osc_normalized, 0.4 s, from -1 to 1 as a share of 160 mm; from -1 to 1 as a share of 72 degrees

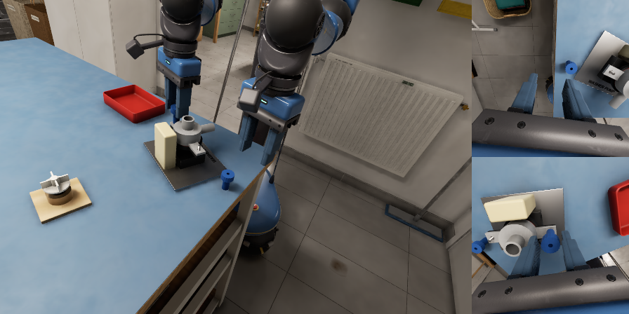R 558 -31 112, 0 0 -100, -43 -90 0, 37. L 630 192 137, 0 0 -100, -28 -96 0, 42. Base. Camera 1025 275 418, -76 -23 -61, -41 90 17

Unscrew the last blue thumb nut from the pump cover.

[0.003, -0.001, 0.002, 0.000, -0.002, -0.715, 0.22, 0.000, 0.000, 0.000, 0.000, 0.000, 0.000, 0.11, 0.000, 0.000, 0.000]
